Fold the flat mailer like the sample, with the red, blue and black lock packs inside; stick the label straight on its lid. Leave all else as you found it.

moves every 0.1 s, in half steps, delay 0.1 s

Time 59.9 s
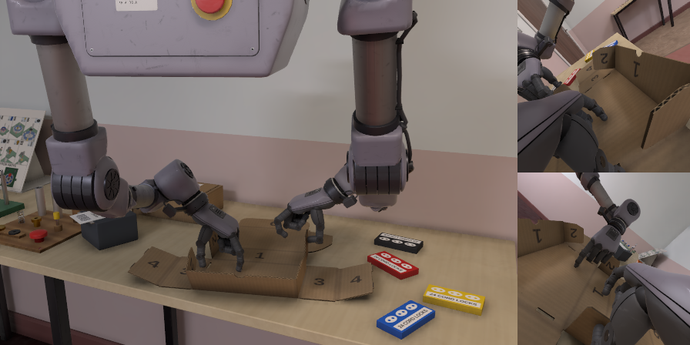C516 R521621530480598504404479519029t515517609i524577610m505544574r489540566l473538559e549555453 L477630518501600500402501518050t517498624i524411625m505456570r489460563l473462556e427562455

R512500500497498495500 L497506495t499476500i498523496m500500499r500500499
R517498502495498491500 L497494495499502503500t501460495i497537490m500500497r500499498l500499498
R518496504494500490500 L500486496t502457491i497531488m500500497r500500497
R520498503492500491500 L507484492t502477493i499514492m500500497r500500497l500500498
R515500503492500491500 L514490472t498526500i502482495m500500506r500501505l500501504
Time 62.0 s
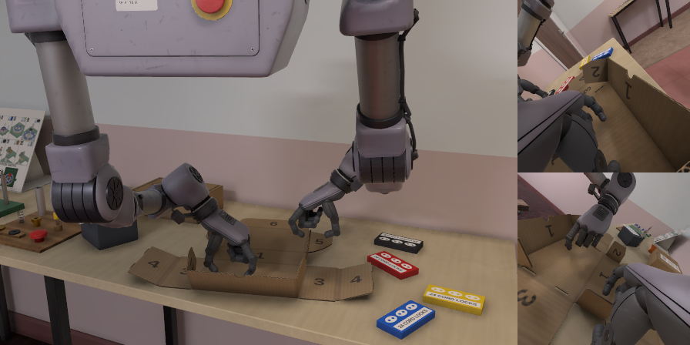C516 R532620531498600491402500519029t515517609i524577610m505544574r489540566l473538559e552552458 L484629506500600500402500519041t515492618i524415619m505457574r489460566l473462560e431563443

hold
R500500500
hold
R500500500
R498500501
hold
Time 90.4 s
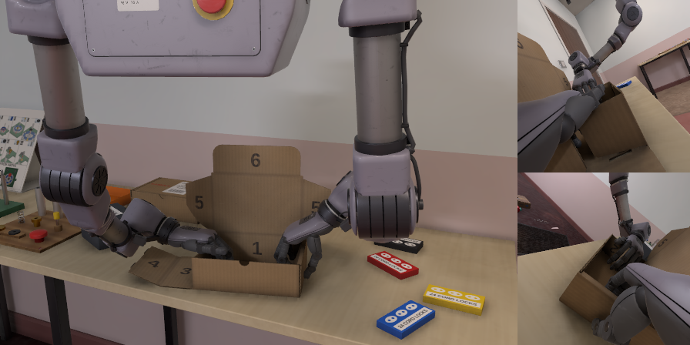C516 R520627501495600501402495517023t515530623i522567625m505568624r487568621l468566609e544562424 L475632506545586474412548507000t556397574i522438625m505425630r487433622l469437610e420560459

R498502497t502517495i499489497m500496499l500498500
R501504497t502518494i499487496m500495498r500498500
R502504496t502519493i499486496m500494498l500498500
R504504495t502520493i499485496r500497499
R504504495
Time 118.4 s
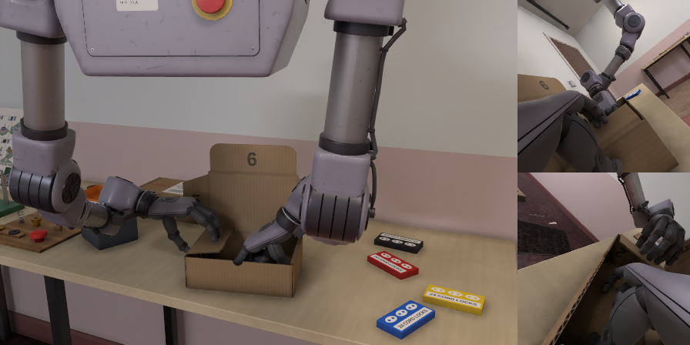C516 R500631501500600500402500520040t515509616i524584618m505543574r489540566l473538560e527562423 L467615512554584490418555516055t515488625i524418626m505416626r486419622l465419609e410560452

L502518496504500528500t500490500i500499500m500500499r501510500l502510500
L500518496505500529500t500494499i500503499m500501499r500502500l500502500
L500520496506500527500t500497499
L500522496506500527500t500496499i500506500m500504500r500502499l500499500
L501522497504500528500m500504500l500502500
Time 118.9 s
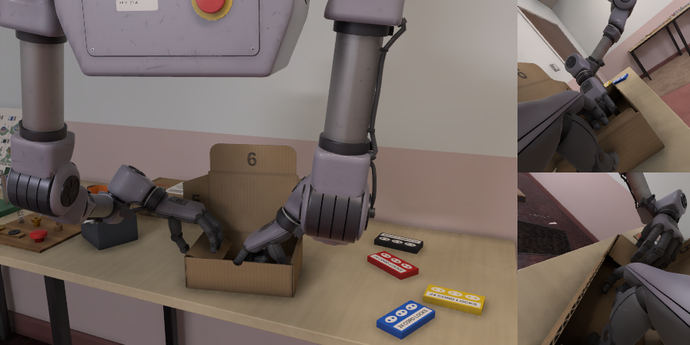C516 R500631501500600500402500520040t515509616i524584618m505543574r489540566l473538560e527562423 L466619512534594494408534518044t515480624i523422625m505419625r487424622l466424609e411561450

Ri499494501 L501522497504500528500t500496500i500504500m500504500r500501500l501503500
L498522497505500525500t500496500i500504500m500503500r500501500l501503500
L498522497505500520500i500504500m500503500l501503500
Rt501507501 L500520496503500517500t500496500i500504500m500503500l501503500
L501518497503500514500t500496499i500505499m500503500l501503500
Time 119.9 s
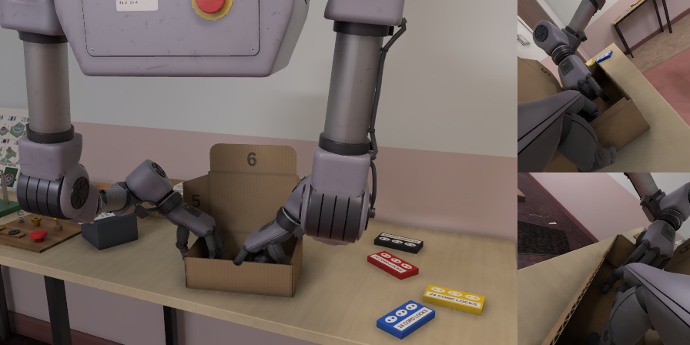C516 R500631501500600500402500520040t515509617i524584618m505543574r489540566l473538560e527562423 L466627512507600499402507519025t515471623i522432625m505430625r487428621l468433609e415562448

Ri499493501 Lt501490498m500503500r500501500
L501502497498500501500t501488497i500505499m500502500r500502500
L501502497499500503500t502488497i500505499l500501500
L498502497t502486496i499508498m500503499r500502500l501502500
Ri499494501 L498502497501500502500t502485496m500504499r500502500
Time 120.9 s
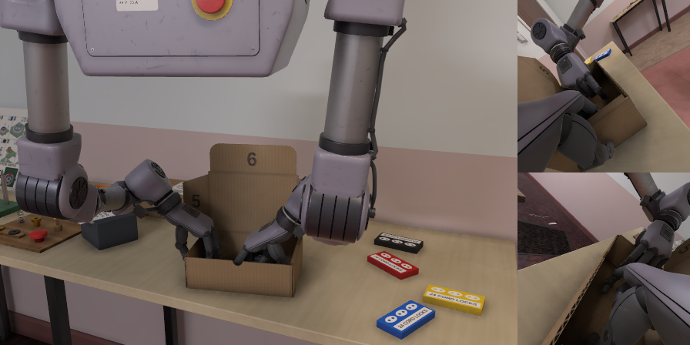C516 R500631501500600500402500520040t515509617i524584618m505543574r489540566l473538560e527562423 L464627512505600499402505519015t515464622i522435625m505434625r487433621l468437610e415562448

Ri499494500 L494500497t502483494i499514496m500508498r500503499l500503499
L495500498t503482493i499515495m500508497
L495500498t503482493i499516495m500509497r500503499
Lt503480493i499516495r500502500l500501500
hold
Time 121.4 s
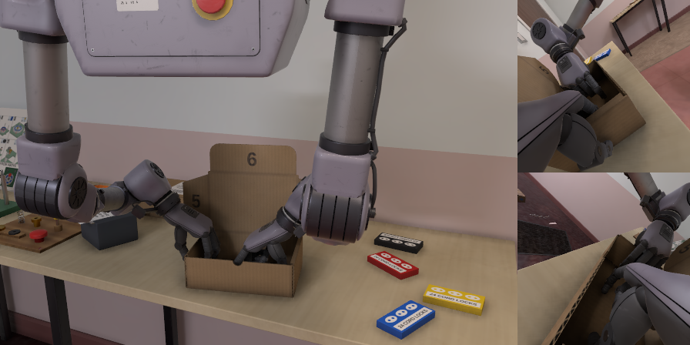C516 R500631501500600500402500520040t515509617i524584618m505543574r489540566l473538560e527562423 L464627512505600499402505520011t515462622i522436625m505436625r488435621l469437609e414562448

Ri499493500 Lt503479491i499518494m500510496r500502500l499502500
Lt504478490i498519493m500511495r500503499l500503500
Lt504477490i498520493r500504499l500503499
Lt504476489m500511495l499503499
Lt504475488i498520492m500511495l499503499
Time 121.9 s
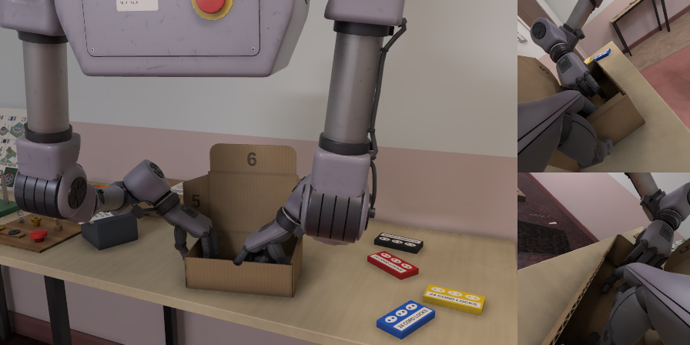C516 R500631501500600500402500520039t515509617i524584618m505543574r489540566l473538560e527562423 L463627512505600499402505520009t515461622i522438625m505437625r488436621l469438609e414562448

Lt504474487i498521491m500512495l499502500
Lt505473487r500503499l499501500
Lt505473486i498521491m500512495l499502500
Lt505472486i498522491r500503499l499503500
L498496497t505471485l499503500
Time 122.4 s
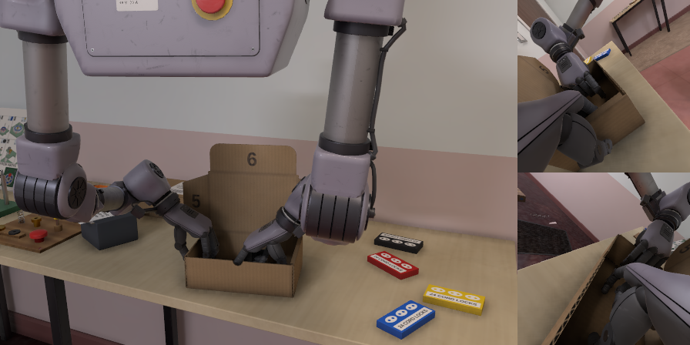C516 R500631501500600500402500520039t515509617i524583617m505543574r489540566l473538560e527562423 L463627512505600499402505520007t515460622i522439625m505438625r488437621l469438609e414562448

Li498522490m500512494r500503499l499503499
Lt506470484i498523490m500513494l499504499
Lr500503499l498503499
Ri499494501 Ll498502500
Lt505477489i499514495m500504499r500499500l500499500
Lt512516501i500499500m500501500r500499500l500501500
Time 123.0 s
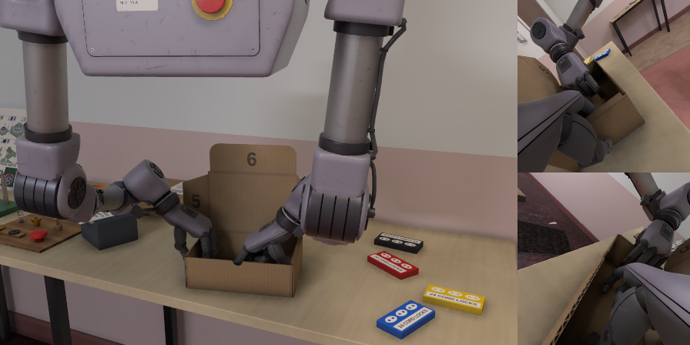C516 R500631501500600500402500520040t515509617i524583618m505543574r489540566l473538560e527562423 L463627512505600499402505520007t515460622i522439626m505438625r488437621l469438609e414562448

Lt512536503i500501500m500501500r500501500l500501500
Lt513537503r500501500
Lt516533498
Lt517527493m500502499
Lt518523490i500502499
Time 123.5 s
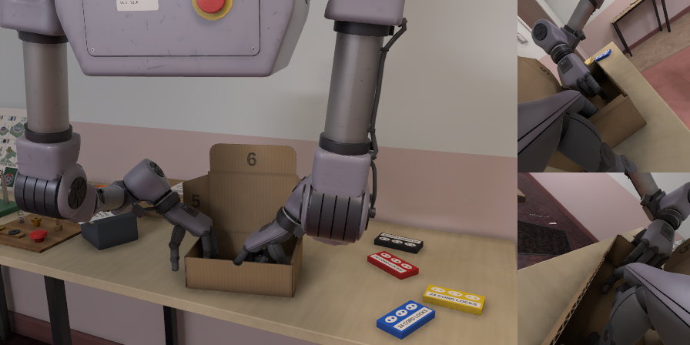C516 R500631501500600500402500520039t515509617i524583618m505543574r489540566l473538560e527562423 L464627512505600499402505519055t539507623i522437626m505437626r488437621l469439609e414562448

Ri499494501 Lt518516489
Lt518507491
Lt518501492
Ri499495501 Lt518499492
Lt518498491
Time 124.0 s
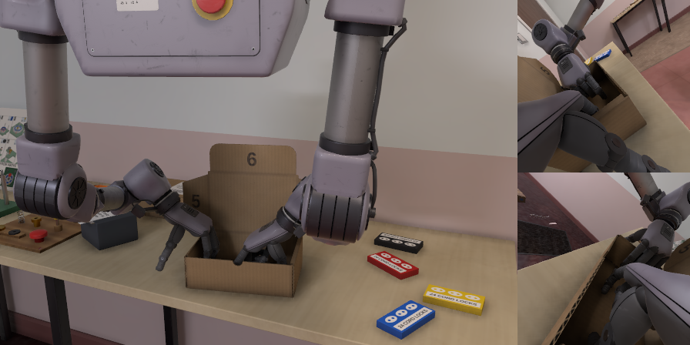C516 R500631501500600500402500520039t515509617i524583618m505543574r489540566l473538560e527562423 L464627512505600499402505519069t568521607i522437626m505437626r488437621l469439609e414562448

Lt517497490
Lt516500487
L501500497498500492500t515501486
L510500494495500480500t514499486
Ri499495500 L515502494494500473500t513496486
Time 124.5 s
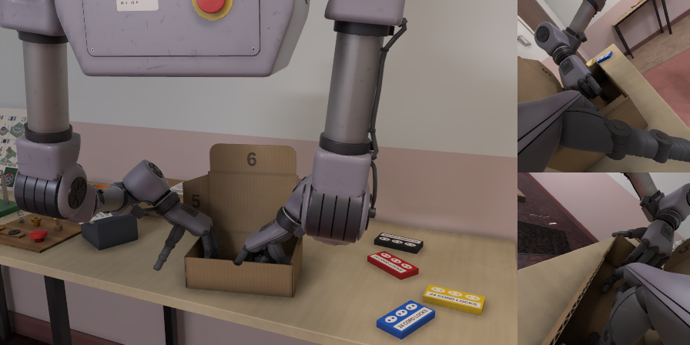C516 R500631501500600500402500520039t515509617i524583618m505543574r489540566l473538560e527562423 L465627512510600498402510519063t593515591i522438626m505438626r488437621l469439609e414562448

L518504492493500472500t513494485
L517506493494500473500t512493485
L515510494495500475500t510493485
L511512496494500478500t509493484
L510512494495500480500t508492484
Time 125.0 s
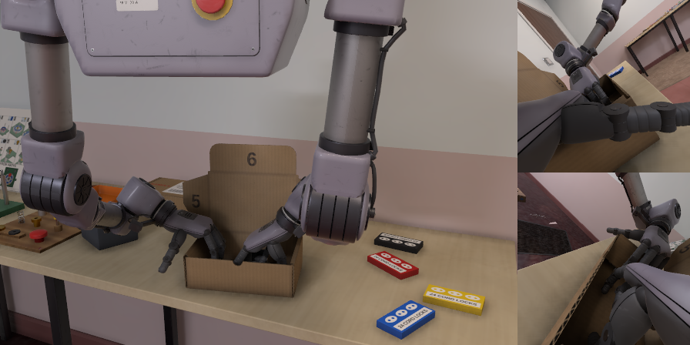C516 R500631501500600500402500520039t515509617i524583618m505543574r489540566l473538560e527562423 L470628511534594493408534518052t612506567i522439625m505439625r488437621l469439609e415561452

Rt501507501 L507508496497500486500t507492483
Lt506492484
Lt503495490
L498502497
Li500503500m500503500r500503501l501503500
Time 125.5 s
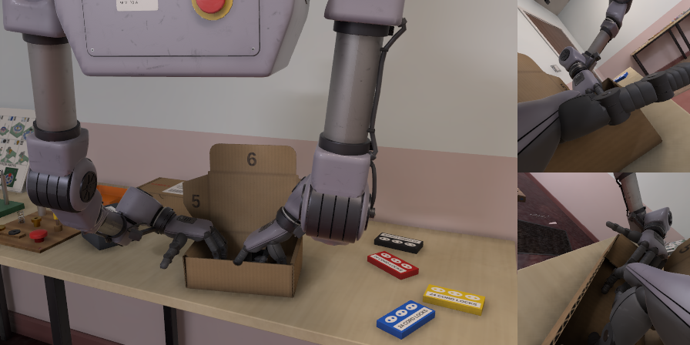C516 R500631501500600500402500520039t515509616i524583618m505543574r489540566l473538560e527562423 L472629511541591491411542518039t622493544i522439625m505439625r488437621l469439609e417561454

Li499517493m500516491r501516493l503514496
hold
Li499516492m500515490r501515492
Li499515491m500514490r501514491l501504498
Li499514490m500513489r501513490
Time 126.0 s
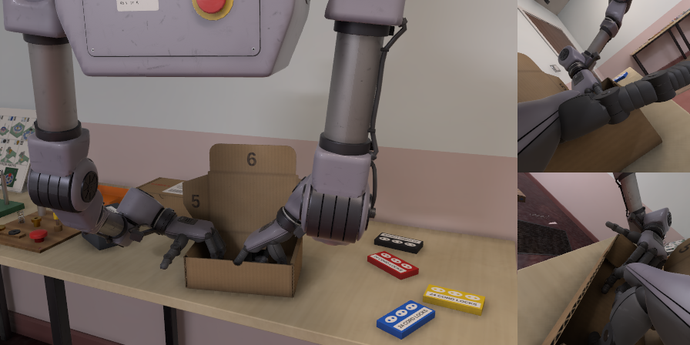C516 R500631501500600500402500520039t515509616i524584617m505543574r489540566l473538560e527562423 L472629510541591491411542518020t622494543i520460616m505459614r489458612l472453605e417561454

Ri500495501 Li499512490m500512488r501510490
Lm500511487r500505493
Lm500508489r500504493
Rt502506501 Lm500506491r500503494
Lr500502494
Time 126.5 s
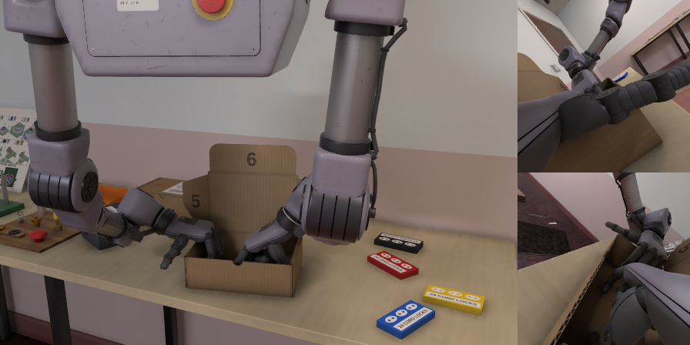C516 R500631501500600500402500520039t515510616i524584618m505543574r489540566l473538560e527562423 L473629510542591491411542518010t622494543i519470608m505469603r490468600l472453605e417561454

Lr500501494
Ri499494501 L493498499m500504494r500501495
Li500503496r500501494
L493502499i500504495r500502494
L493508499i500505495r500502493
Ri499493501 L491512500i500504496m500503496r500503492
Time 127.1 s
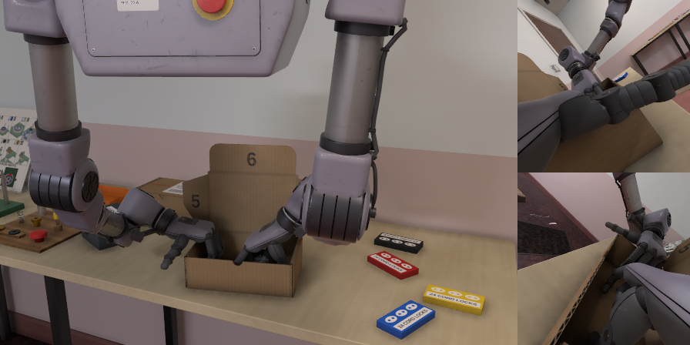C516 R500631501500600500402500520039t515510616i524584618m505543574r489540566l473538560e527562423 L473630510542590491411543518008t622494543i519472605m505470600r490467593l472453605e417561455

Rt502505501 L491514500r500503493
L490516499m500502499r500504495
L490514499i500501499r500505498
L490514499500498500500m500502498r500505501
L491516496i500501499m500502496r500504502
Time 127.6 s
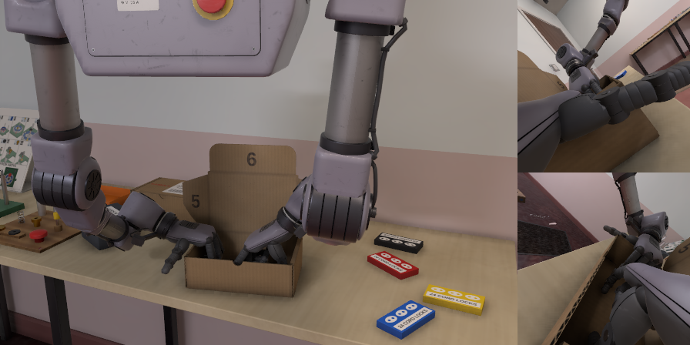C516 R500631501499600500402499520039t515510616i524584618m505543574r489540566l473538560e527562423 L473632510541591492411542518006t622494543i519474603m505473598r490469589l472453605e418561456

L491516496i500503496m500504492r500502503
Li500504495m500504492r500499503
Li500504495r500496503
L492512493r500495501
hold
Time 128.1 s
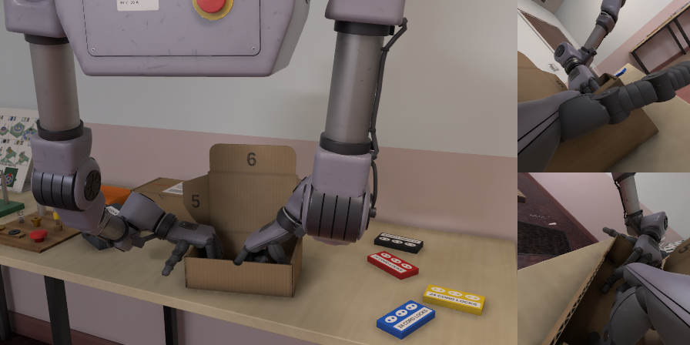C516 R500631501499600500402499520039t515509616i524584618m505543574r489540566l473538560e527562423 L473633511541591494411541519005t622494543i519476601m505473596r490469594l472453605e418561455

hold
L492516493
L492522493
L491526492
L491528492r500502498
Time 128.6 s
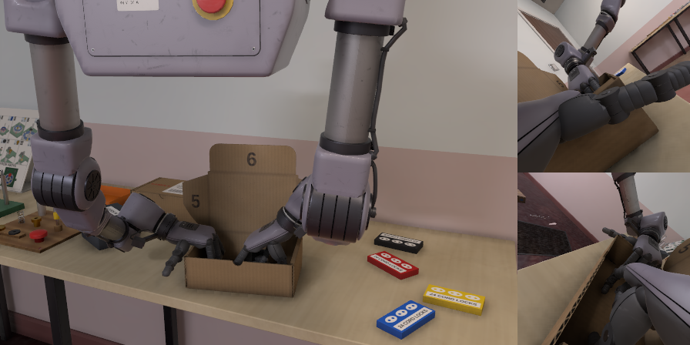C516 R500631501499600500402499520039t515509616i524584618m505543574r489540566l473538560e527562423 L473633511541591495411541519004t622494543i519476600m505474595r490466594l472453605e418561455

L489530493
L488530491
L488530491
hold
L488530491
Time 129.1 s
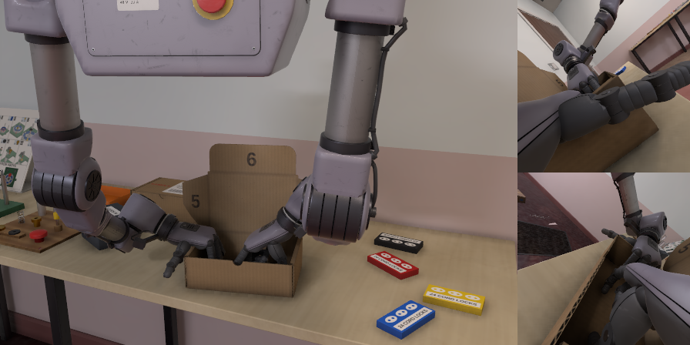C516 R500631501499600500402499520039t515510616i524584618m505543574r489540566l473538560e527562423 L473633511540591496410540518004t622494543i519476599m505474595r490468592l472453605e418561455

Ri499493500
Rt502505501
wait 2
L491504489493502499500
L497464486498502504500
L498426488498500501500
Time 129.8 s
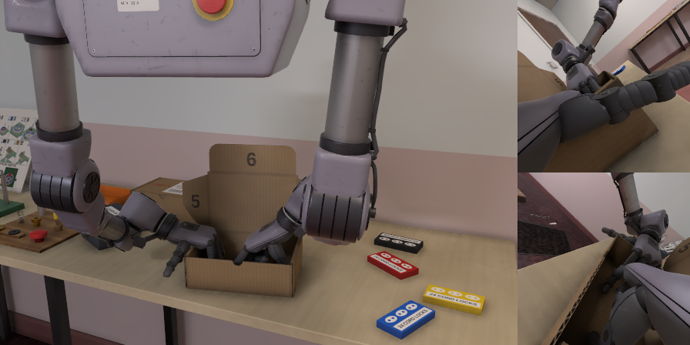C516 R500631501500600500402500520039t516510616i524583617m505543574r489540566l473538560e527563423 L473631510538593496409538519004t622494543i519477599m505474594r490468592l472453605e418562452

L494404494
L476414502497500502500
L468444504498500504500m500502496
L476480502
Ri499494501 L489498497
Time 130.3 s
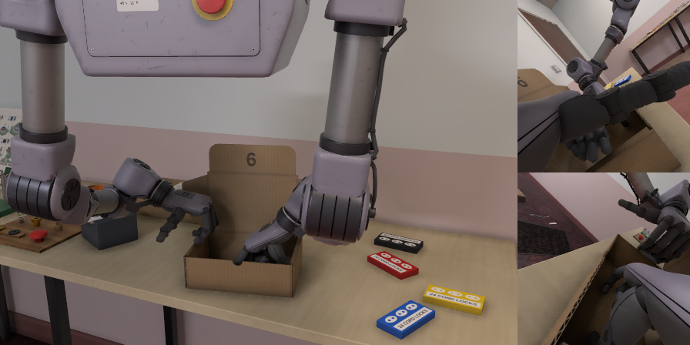C516 R500631501500600500402500520039t515509616i524582617m505543574r489540566l473538560e527562423 L469614511536593496408536518002t622494543i519478598m505477590r490468592l472453605e411561447

Lt500503498
Lt500504498
Ri500496501 L496494500t500504498
L488480507
L467472512501498502500t499505497
L437472510501496506500
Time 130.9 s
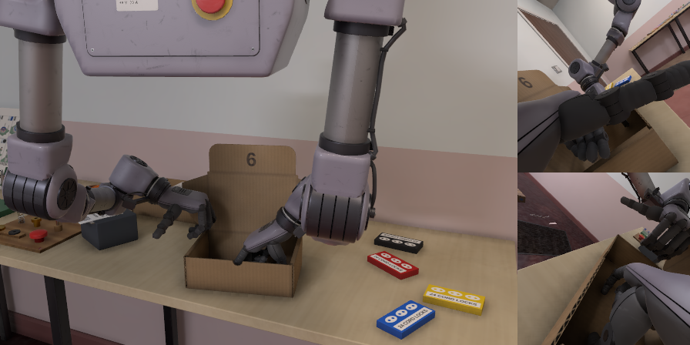C516 R500631501500600500402500520039t515509616i524582618m505543574r489540566l473538560e527562423 L468612511536593496408536518001t622494543i519479597m505477590r490468592l472453605e410561447

Ri500497501 L414474510500494512500
L407474511498494513500
L406472512501496513500
L405472510501496513500
Rt501506501i500498501 L409474510499496514500
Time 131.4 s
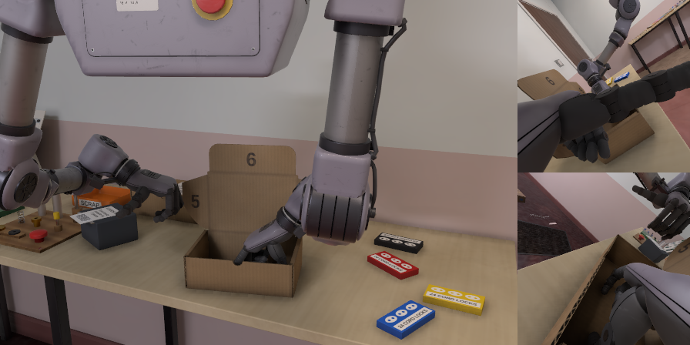C516 R500631501500600500402500520039t515509616i524582618m505543574r489540566l473538560e527562423 L444603516526596498404526514007t621499540i519479597m505477590r490468592l472453605e388554449

L406474512499496514500
L423478509500496512500
R499526487i500498502 L458490503
hold
Ri500499502 L501502497
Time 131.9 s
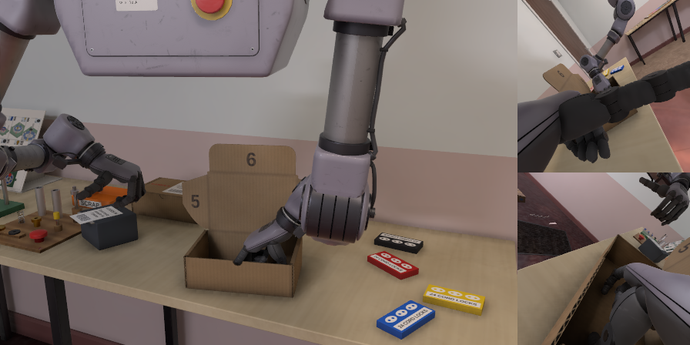C516 R500631501500600500402500520039t515509616i524582618m505543574r489540566l473538560e527562423 L427598518518598498402518510007t621499540i519479597m505477590r490468592l472453605e377546450

hold
hold
Ri500500501
L498504497
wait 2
Ri500500502
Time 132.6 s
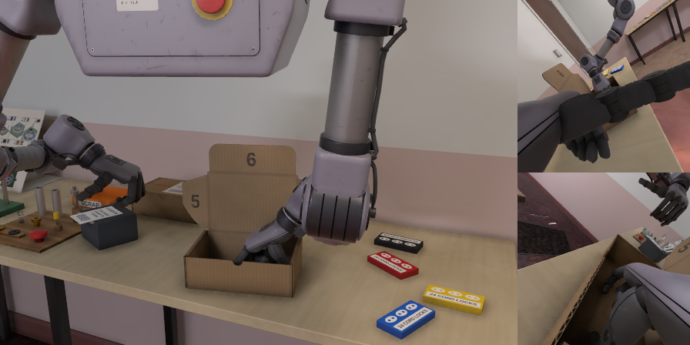C516 R500631501500600500402499520039t515510616i524583618m505543574r489540566l473538560e527562423 L427598518518598498402518511007t621499540i519479597m505477590r490468592l472453605e377547450

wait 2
Lt497504512i500493509m500500499
Lt481513541i502476524m500496495r500500496l501503498
Ri500501502 Lt455517561i504448529m500490491r500500490l502511487
Lt427512561i505435518m500486487r499495479l502513470
Lt415500540i505446503m500485491r499493480l500505463
Li503470496m500491495r499495489l499497472
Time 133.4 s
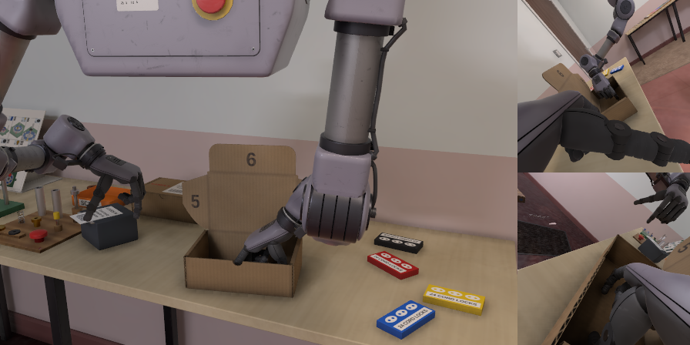C516 R500631501499600500402499520039t515510616i524583618m505543574r489540566l473538560e527562423 L427598518518598498402518511064t559519613i524415629m505464576r489465574l474467580e377547450

Li501488497m500495500r500498497l499496487
Li501493498r500498498
L498500501t498499500
L503500530500496500500
Ri500502501 L511500565500494500500
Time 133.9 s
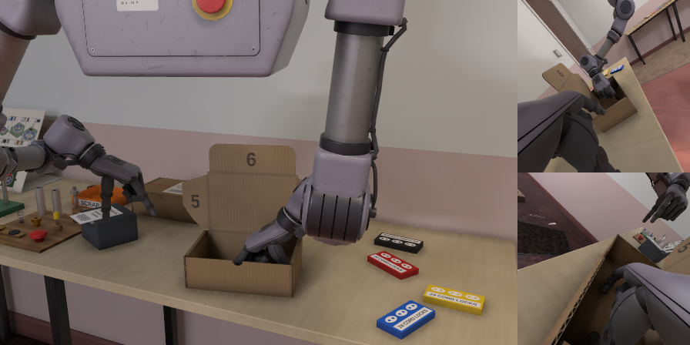C516 R500631501499600500402499520039t515510616i524583618m505543574r489540566l473538560e527562423 L427598519518598498402518510071t516512623i526396625m505457575r489460566l473463560e378547452

L515498583500492500500
L517498582498492501500
R498526488i500501502 L525498569499492503500
L539498553501494502500
L557500528
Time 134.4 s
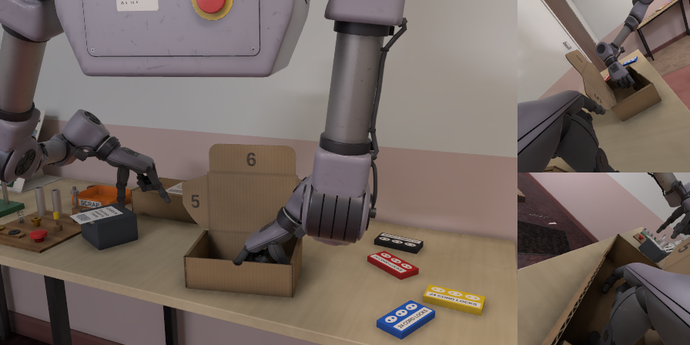C516 R500631501500600500402500520038t516510616i524584617m505543574r489540566l473538560e527562423 L432598539518598499402518504072t515512623i526395625m505456575r489460566l473463560e388549467

Rt501504501 L570500506
Ri500502502 L541502475500496500500
L500502452
L480504440500494500500
L484508440500492500500
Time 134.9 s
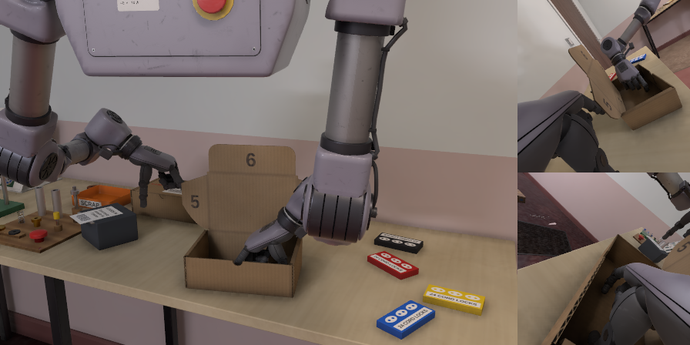C516 R500631501499600500402499520038t516510616i524584618m505543574r489540566l473538560e527562423 L443598538517598500402517501072t515512623i526395625m505456575r489460566l473463560e395553466

L496510440500490500500
L504508442500486500500
L513506446500482500500
L519504452499480498500
L524502457499478498500i500498499
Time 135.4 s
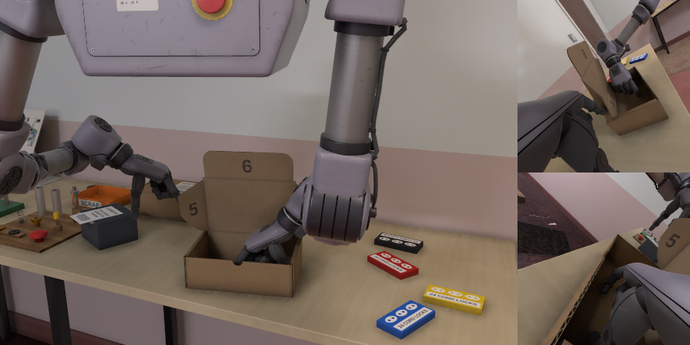C516 R500631501499600500402499520038t516510616i524583618m505543574r489540566l473538560e527562423 L444599523517599503402517487071t515512623i526397625m505456575r489460566l473463560e387553446

L525502458500478500500
Rt500503502 L529502465500476500500
L531500473499474498500i501495498
L532496480499474498500i501493497
L533496481500474500500i501492497
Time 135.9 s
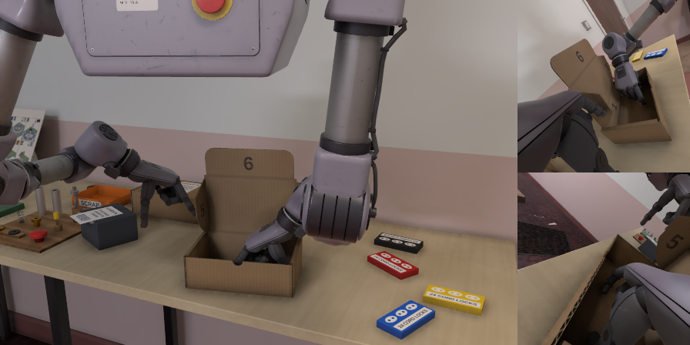C516 R500631501499600500402499520038t515510616i524583618m505543574r489540566l473538560e527562423 L450599516516598506407518467069t515512623i525400626m505456575r489460566l473463560e388554435

Rt500504501i500503502 L534496487500476500500i501491497
L532494496500478500500i501491497
L531494501500480500500
Rt500503501 L530494504500480500500
L536494512500478500500
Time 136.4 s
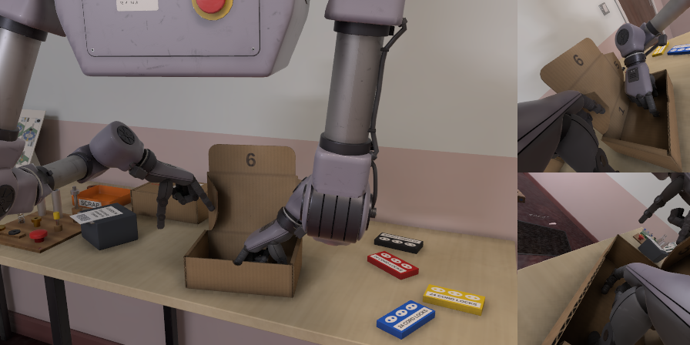C516 R500631501499600500402499520038t515510616i524583618m505543574r489540566l473538560e527562423 L460598514514598510418517445073t515512623i526393624m505456575r489460566l473463560e398557427

Ri500503502 L540494521500478500500
L536498530500486500500
Ri500504502 L527502535i500497499
L517504534i500498499
L507504521
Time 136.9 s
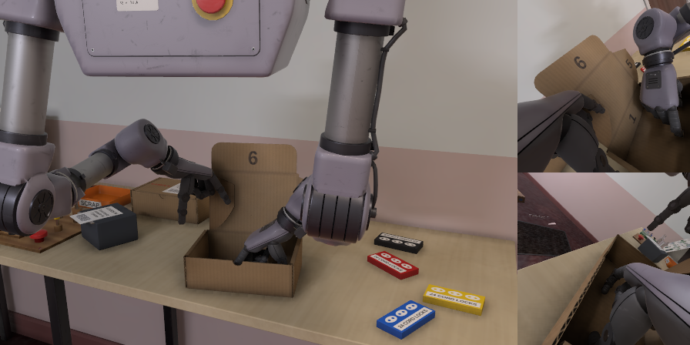C516 R500631501499600500402499520038t515510616i524583618m505543574r489540566l473538560e527562423 L469597521513598511426517435073t515512623i526393624m505456575r489460566l473463560e409560429

L490504487500502500500i500498499
L473502453500504500500
Rt500502501 L463500443500510500500i500499500
L460500454500518500500i500501500
L456502463498524501500i500502500
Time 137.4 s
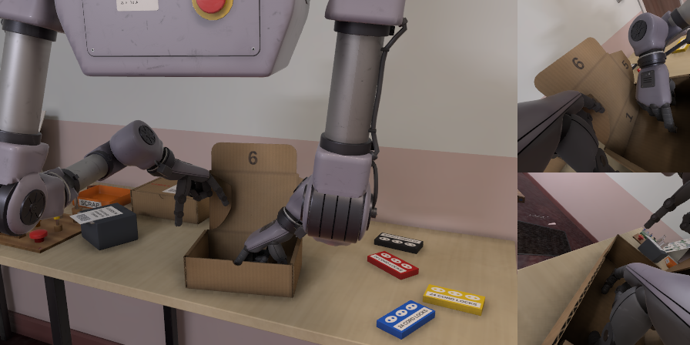C516 R500631501499600500402499520038t515510616i524584618m505543574r489540566l473538560e527562423 L464597515514598511422518440073t515512623i526392624m505456575r489460566l473463560e401558425

L454506468498526501500i500501500
L453504469500528500500i500501500
L453502469500528500500i500502501
L469502478498518501500
Rt500502501 Li500501501
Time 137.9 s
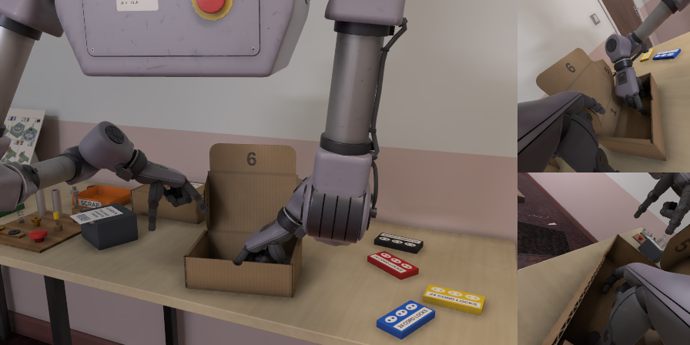C516 R500631501499600500402499520038t515510616i524583618m505543574r489540566l473538560e527562423 L454597508516598508411518459072t515512623i526395624m505456575r489460566l473463560e388553426

Li500499500
L499500498500500500500
Ri500504501
L496500498
hold
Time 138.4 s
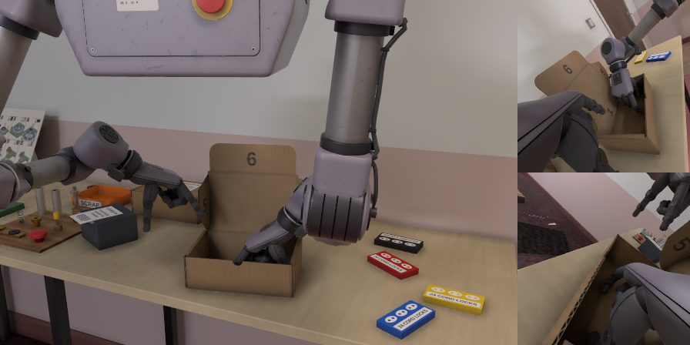C516 R500631501499600500402499520038t515510616i524584618m505543574r489540566l473538560e527562423 L453598507516598507409518462072t515512623i526395624m505456575r489460566l473463560e386552426

R498522488t500501502 L497502495t500493501i500505501
R497492486i500504502 L505508476497504506500t499490502i499508501
R497450486 L513516454493508516500t500488501i499510501
R498412492t500499500i500499500 L524518445492508518500t500489499i499510500
R502400499499498498500t500498499i500497499 L534516455495508516500t500489494i499510496
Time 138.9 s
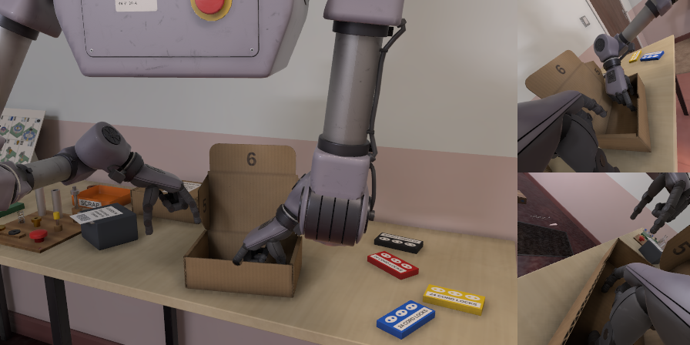C516 R500624498500600500402500520039t515511617i524588619m505543575r489540566l473538560e525562419 L454600500509600503407509465055t515501624i525405626m505456575r489460566l473463560e391553422

R515412498i500497499 L542516465495506512500t500495497i500506498
R535426494i500498499 L550516474496506509500t500497495i500504495
R563450490 L559516487497506506500t500496500i500504499m500500499l500499499
R586470490498500501500 L564514503t500500499i500499499
R600478489500502504500 L563516517500502500500t500501499i500499498
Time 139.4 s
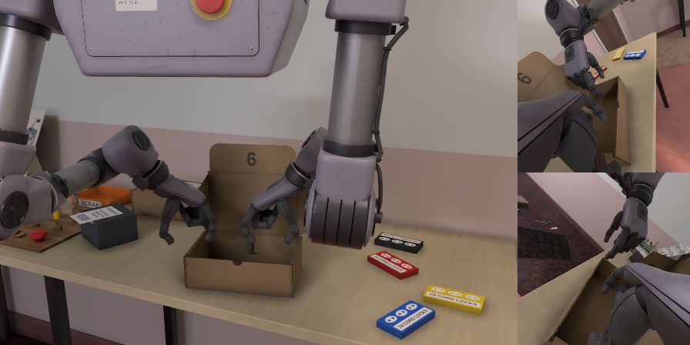C516 R509605497501600500402501519039t515509616i524584618m505543575r489540566l473538560e536563418 L466604493500600500405500470040t515491619i524416621m505456574r489460566l473462559e413559417

R602484488501504506500 L556520530500502500500i500500498
R602488488501506511500 L545526539500502500500
R603488492502506512500 L538530543
R605488491502506512500 L530538536
R604490489502508512500 L522546527
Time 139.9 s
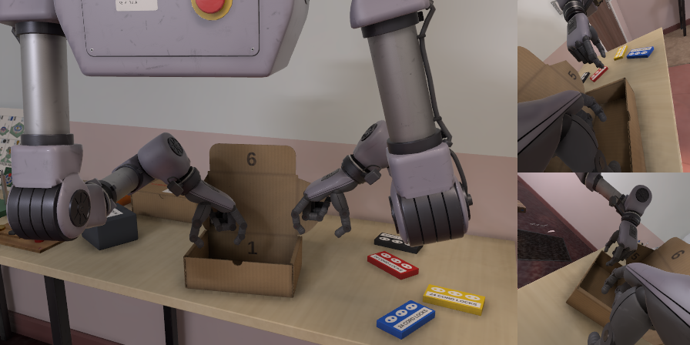C516 R536600494492600501403492523039t515509616i524584618m505543575r489540566l473538560e567557413 L479610502500600500404500471041t515492618i524415620m505456574r489460566l473462559e427561425

R591492502502508512500 L512550516
R573494523503508510500 L504548507
R554496555503510505500 L498546505
R535498579501510502500 L499542503
R522498596500510500500 L498538501
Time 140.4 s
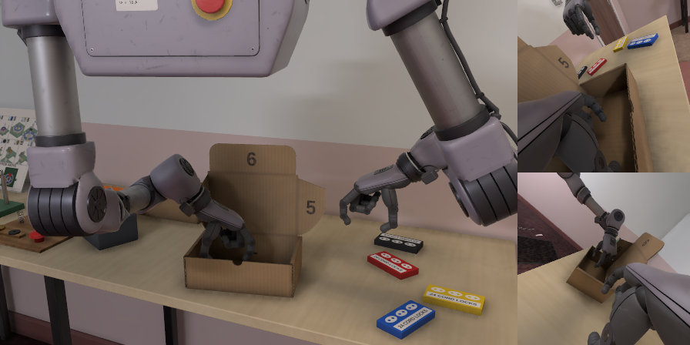C516 R555598499484599504406483530039t515509616i524584618m505543575r489540566l473538560e578551416 L482622505500600500404500471041t515492618i524415620m505456574r489460566l473462559e429562429

R518498598501508497500 L499534498
R511498565501506497500 L500522500
hold
R500502500
hold
